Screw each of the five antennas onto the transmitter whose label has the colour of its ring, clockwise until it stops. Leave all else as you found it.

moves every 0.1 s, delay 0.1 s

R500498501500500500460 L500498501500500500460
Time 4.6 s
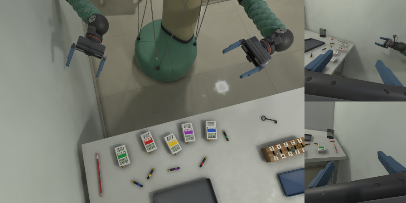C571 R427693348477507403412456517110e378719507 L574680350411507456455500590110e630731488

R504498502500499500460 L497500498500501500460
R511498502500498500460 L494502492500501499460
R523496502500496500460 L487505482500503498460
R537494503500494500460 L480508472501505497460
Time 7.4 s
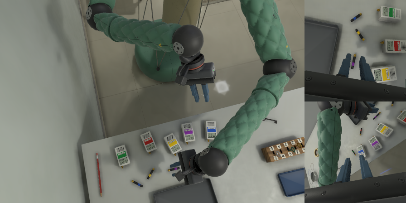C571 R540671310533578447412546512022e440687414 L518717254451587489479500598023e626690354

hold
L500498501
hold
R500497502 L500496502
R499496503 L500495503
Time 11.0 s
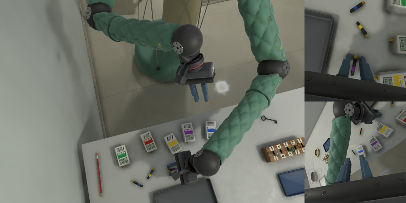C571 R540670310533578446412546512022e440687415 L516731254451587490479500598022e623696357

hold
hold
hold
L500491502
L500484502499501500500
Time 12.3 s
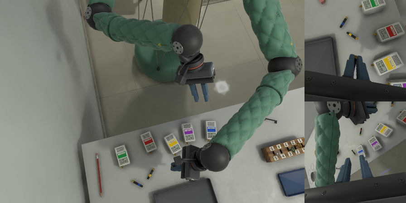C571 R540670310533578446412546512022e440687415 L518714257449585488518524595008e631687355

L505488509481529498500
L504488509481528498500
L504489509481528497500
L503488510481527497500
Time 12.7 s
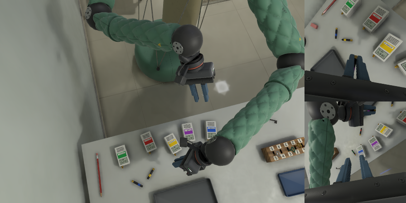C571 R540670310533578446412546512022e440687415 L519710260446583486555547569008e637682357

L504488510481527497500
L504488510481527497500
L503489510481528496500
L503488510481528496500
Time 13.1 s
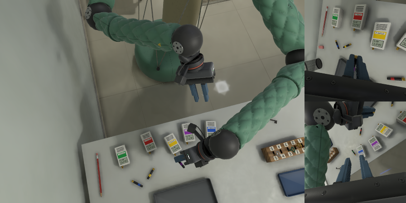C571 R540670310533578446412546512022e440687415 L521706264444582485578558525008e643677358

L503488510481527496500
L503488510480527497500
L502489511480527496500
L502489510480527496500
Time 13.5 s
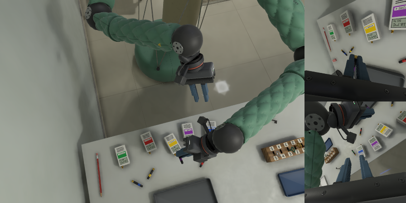C571 R540670310533578446412546512022e440687415 L522702268443581484581553475008e648671360

R497498500e498494497 L502488511480528496500
R493499497e491489496 L502488511480527496500
R487499493e484483495 L502488511480527495500
R482498490 L501488511480527495500
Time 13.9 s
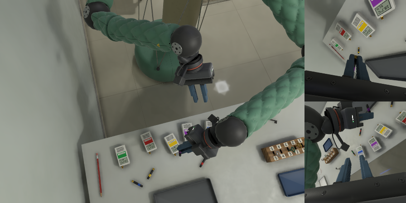C571 R538671309533578446412546512022e437685414 L523697272441579484564533431008e652666361

R476498486 L501488511480527495500
R472499484 L502488512479528495500
R472499483 L502489512480527495500
R472500483 L501489512480527495500
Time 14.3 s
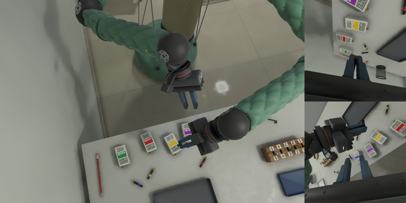C571 R529671303533578446412546512022e430681414 L523693276441579484531504405008e655661362

R476502484 L501488512479528495500e504493501
R482503485 L501489512479527495500
R491504489 L501490511482524496500
R496505492 L501492510485520496500
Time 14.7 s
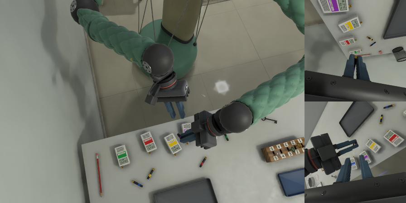C571 R519672295533578447412546512022e426679414 L523689281440579484490472404008e658657363

R500504495 L501494508489515497500
R501502498 L500494505493510498500
R501500501
L500498503499501500500
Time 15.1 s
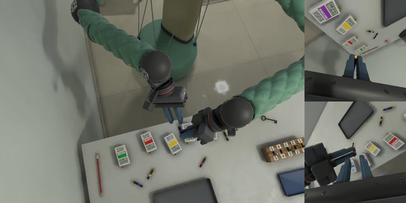C571 R518675292533578446412546512022e427679414 L523687283440579484467458416008e659656364

hold
R500498501
hold
hold
hold
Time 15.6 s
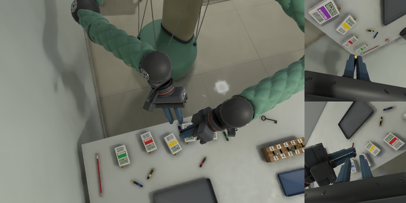C571 R518675292533578446412546512022e427679414 L523687283440579484466457416008e659656364

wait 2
R500500501
R501502499
R503505496
R505508494 L501499502
R505510494
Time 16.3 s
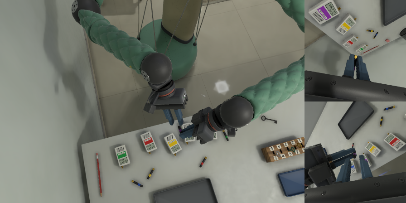C571 R519676291533578446412546512022e428679414 L523687283440579484466457416008e659656364

R505509494
R503506496
R502503498
hold
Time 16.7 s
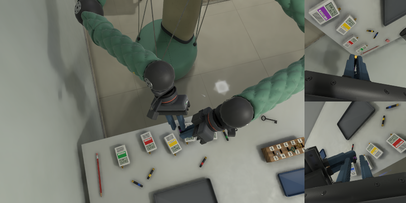C571 R521681288533578447412546512022e431680413 L523687283440579484466457416008e659657364

hold
R500498502500500500478
hold
hold
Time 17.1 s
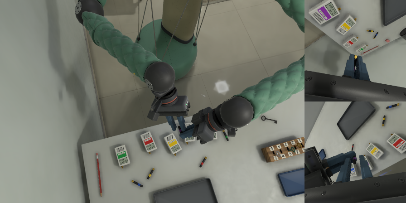C571 R521682287533578447412546512012e431680413 L523687284440579484466457416008e659657364

hold
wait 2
L501497502499500500515
hold
hold
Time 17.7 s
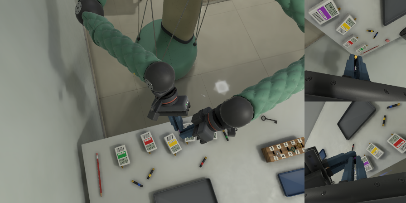C571 R521682287533578446412546512007e431680413 L523687284440578484466457416018e659657364

L500498502
L501499501
L503500500
L507501498
R500496502 L511503496500500499500
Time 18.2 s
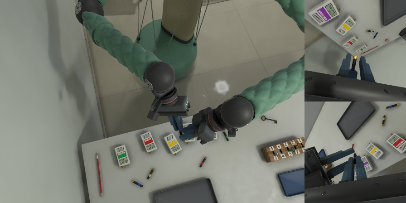C571 R521682287533578447412546512007e431680413 L524687283440578484466457417023e660657365

R498494504 L513505496498502497537
R497492506 L513509498495505493500
R495489507499498501500e501499499 L511511502491507489500
R492487507498496503500 L509513507487510485500
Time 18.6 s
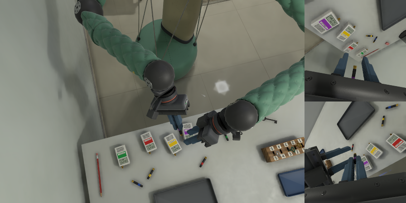C571 R520680288533578446412546512007e430680413 L529691281444581483461456419046e661657366

R489485506497493505500 L508515511485512481500
R487484505496490506500 L507514512485512480500
R485484504495488508500 L506514513485513480500
R484483504494487509500 L507515513485513479500e495468486
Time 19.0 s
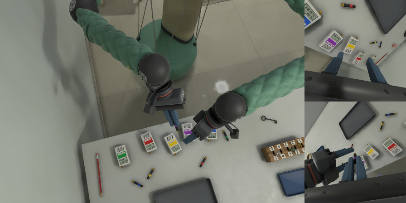C571 R516675290533578446408540501007e425677414 L532697284462589474437454437060e662646363

R483482504494487509500 L507514512486512480500e492480487
R484482504495487509500 L506513512486511481500e491502491
R485483503495487509500 L506512512486510481500e492528497
R487486503495489508500 L506513512487509482500e491544501
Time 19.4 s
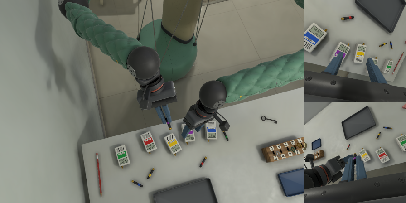C571 R509668291533578446406527480007e417670414 L534705289483590459415466460060e659635358

R490489503496491506500 L504513511488509482500
R493491502498494504500 L503512511488508482500
R495495502499497502500 L502511511489506484500
R498497502 L502510510491505486500
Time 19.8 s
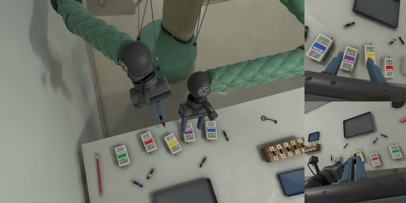C571 R504663292533578446407516466007e412665414 L536711293500583444404485477060e656649358

L501507508493504490500
L501504506495502493500
L501501503497501496500
hold
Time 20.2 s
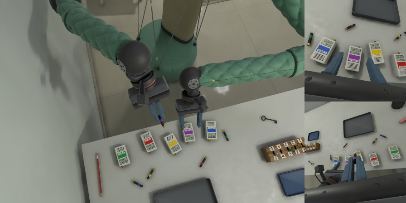C571 R504663292533578446407515465007e412664414 L537715296509576435401498484060e654657358

hold
L500498502
hold
L500500501
L501502499
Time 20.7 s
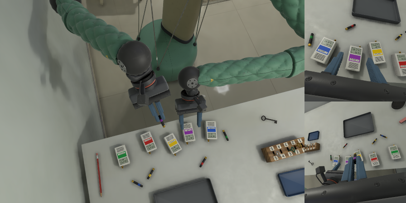C571 R504663292533578446407515465007e412664414 L537715296510575435401499484060e653657358

L501506498
L500510496
L500514495
L500516495
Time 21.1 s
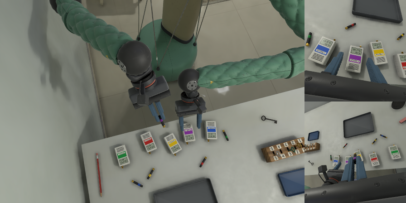C571 R504663292533578446407515465007e412664414 L537718295510575435401500484060e653659359

L501516497
L501513498
L500511499
L500508500
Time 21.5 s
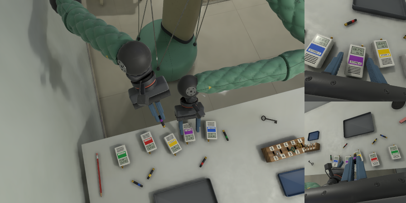C571 R504663292533578446407515465007e412664414 L537726293510575435401500484060e652663360

L500506500
L500503501
L500501501
hold
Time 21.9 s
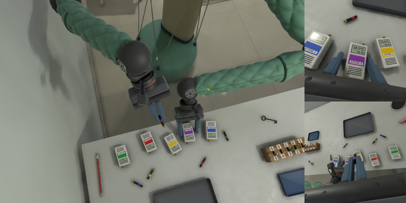C571 R504663292533578446407515465007e412664414 L537729292510575435401499484060e651666360

hold
L500498501500500500460
L500498501500500500460
L500498501500500500460
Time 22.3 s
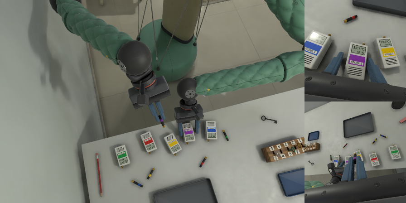C571 R504663292533578446407515465007e412664414 L537730292510575435401500484058e651666360

L500498501500500500460
L500498501500500500490
L500498502500500500490
L500498502500500500490
hold
L500498501
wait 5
L500498500
hold
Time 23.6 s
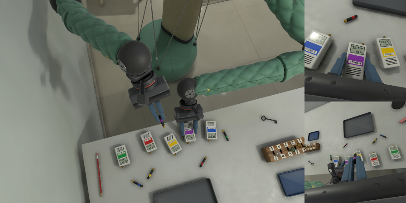C571 R504663292533578446407515465007e412664414 L537730292510575435401500484044e651666360

hold
hold
L500491502
L499484501500501500500
L497476498499503500500
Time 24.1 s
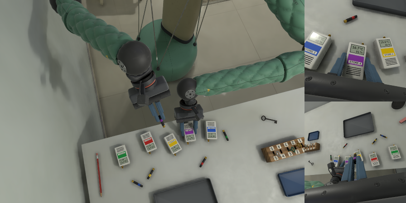C571 R504663292533578446407515465007e412664414 L537729292510575435401500484044e651665360

L495472495497506501500
L491472489495512503500
L487476484494518505500
L484482481492522506500
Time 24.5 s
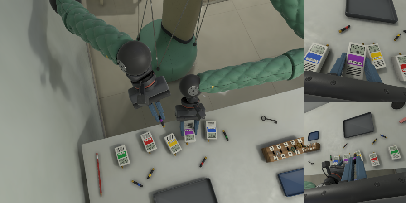C571 R504663292533578446407515465007e412664414 L535718289502573432400497494044e654656358

L482486479491525507500
L482488480490526507500
L483487481490527506500
L485486485489527506500
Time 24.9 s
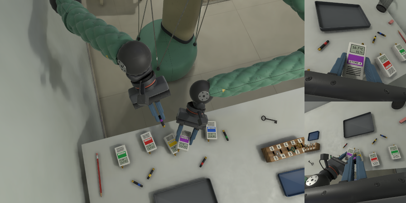C571 R504663292533578446407515465007e412664414 L527713279471563428405490530044e658641358

L486484487489527506500
L489483489489527506500
L492482492489526506500
L495483495490524506500
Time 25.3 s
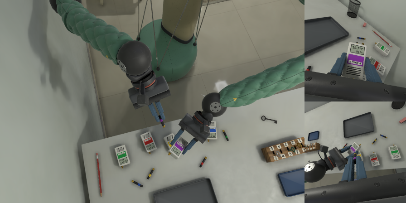C571 R504663292533578446407515465007e412664414 L520706272436546439428491569044e659628357

L495485498490522507500
L496488499490521508500e508560518
L499488499489523508500e505577522
R500498501 L500485500488524510500e497578520
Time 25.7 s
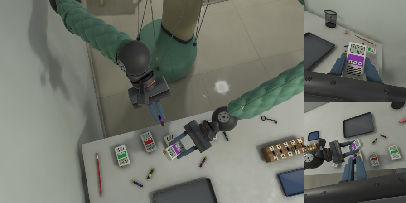C571 R504663292533578446407516465007e412665414 L517701270417534455451496587044e661637361

L500487502488523510500e487571513
R501499502 L501488503487522511500e481567510
R504502502 L503490505488521512500e475560505
R510506503 L505492506488521512500e471554501
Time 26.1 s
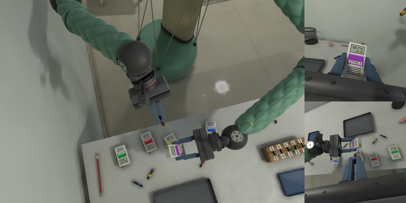C571 R504663292533578447407515465007e412665414 L517696270403515482484509598044e659665368

R516510503 L507493506488520512500e468547497
R520514503 L509495507488520513500e466541493
R522516502 L512496507488520514500
R521516501 L512497507489518513500
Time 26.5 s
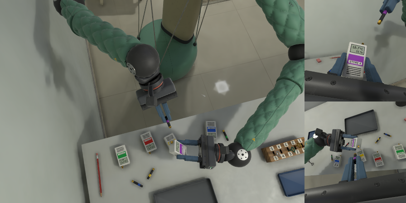C571 R510668292533578447407515466007e415667413 L520694272401496512511526596044e648683368

R517513500 L511497507490516511500
R512512499 L509498507492513509500
R507508498e509497495 L507498505495508507500
R504504498e503491495 L504498503497504504500
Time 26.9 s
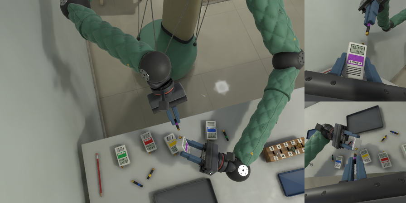C571 R518676291533578447407515466007e420670412 L525694274409483537527543586044e637692365

R502502499e501489495 L502498502499502501500
Re503493496
R500498501
hold
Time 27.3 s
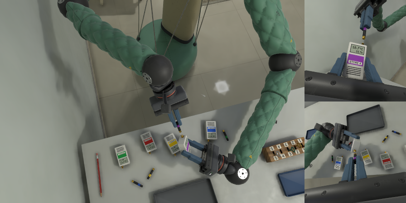C571 R519677290533578446407515466007e419666411 L526695275411481541529546584044e635694364

hold
R500498501
R500499501
R501500500
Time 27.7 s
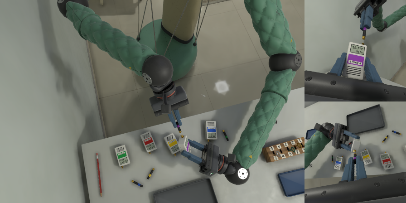C571 R519678290533578446407515465007e419666411 L526695275411481541529546584044e635693364

R502501499
R503502498
R503502498
R503503498
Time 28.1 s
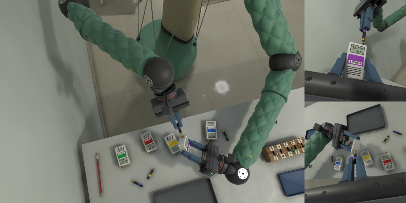C571 R520679289533578447407516465007e420666411 L526695275411481541529546584044e635693364

R502502498
R501501499
R501501500
R501501500
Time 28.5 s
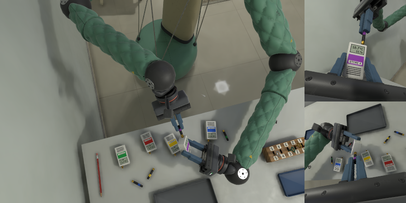C571 R521681288533578446407515466007e422667410 L526695275411481541529546584044e635693364

hold
R500500500
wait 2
R501500500507517488500
R501500500514534477500
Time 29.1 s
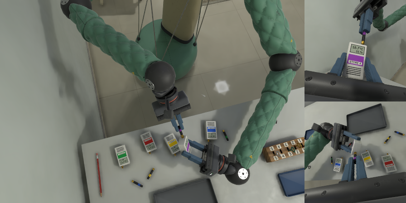C571 R521681287533578447407518468007e422667410 L526695274410482540529546584044e635693364

R501500500516540473500
R501500500516540472500
R500500501517541471500
R500500501517540472500e535529505
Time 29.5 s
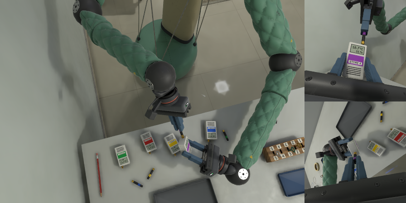C571 R521681287533578446422554531007e430678412 L526695274410482541529546584044e635693364

R501500500517540472500e530521503
R501501500516538473500e518509500
R501500500515538474500e508500498
R500500501515537474500e505497497
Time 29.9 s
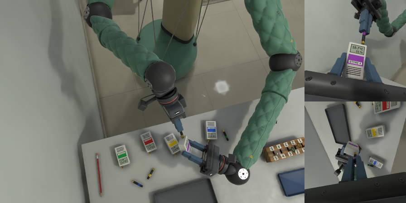C571 R521681287533578447479561576007e439687415 L526695274410482540529546584044e635693364

R500500501515537474500e507500498
R501500500515537474500e507499497
R501500500515537475500e505496496
R501499500515537474500e507498497
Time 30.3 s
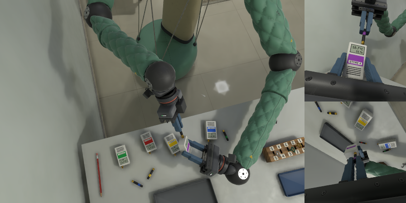C571 R521681287533578446544537581007e439687415 L526695274410482540529546584044e635693364

R501500500515537474500e507499498
R501500500515537474500e504497497
R500499500515538474500e506499497
R500500500515538474500e507500498
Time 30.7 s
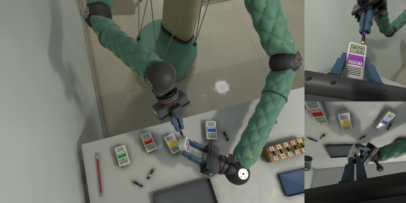C571 R521681287533578447588496547007e438686415 L526695274410482540528546584044e635693364

R501500500515537474500e505498498
R500499500515537474500e506498498
R500500500515537474500e507500498
R500500500515537475500e504498498
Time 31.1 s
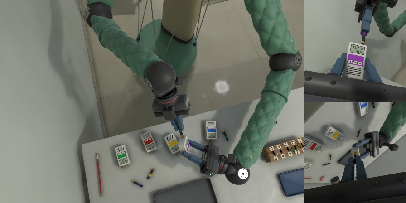C571 R521681287533578447589455490007e439687415 L526695274410482540528546584044e635693364

R500500500515538474500e505498497
R500499500515537474500e507500498
R500500500515538474500e505498498
R500500500515538474500e505497497
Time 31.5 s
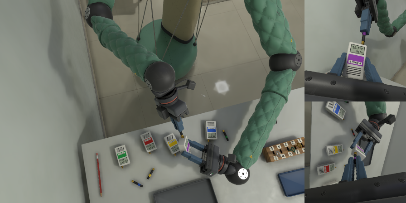C571 R521681287534578447547437438007e439687415 L526695274410482540528546584044e635693364

R500500500515538475500e507499498
R500500500515538474500e505498497
R500500500515538474500e504497497
R500500500515536475500e503496497 L499496503
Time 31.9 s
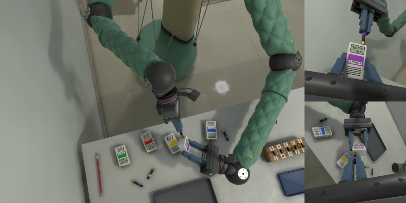C571 R521681287533578447482450416007e439687415 L526695274410482540528546584044e635693364

R500500500510525483500e503495496
R500500500504510493500
hold
R500500501500501500500
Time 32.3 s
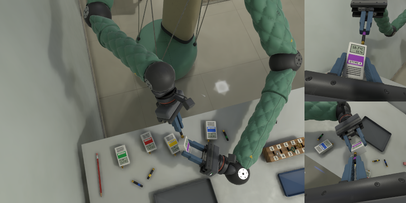C571 R521681287534578447449467420007e438686415 L526695274410482540529546584044e635693364

hold
R500500500500500500510
R500500500500500500509
hold
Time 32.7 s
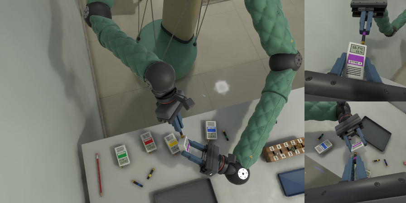C571 R521681287533578447449467420009e438686415 L526695274410482540529546584044e635693364

hold
R500498502499499501500
R500498502494487510500
R500498502487470521500e483477492
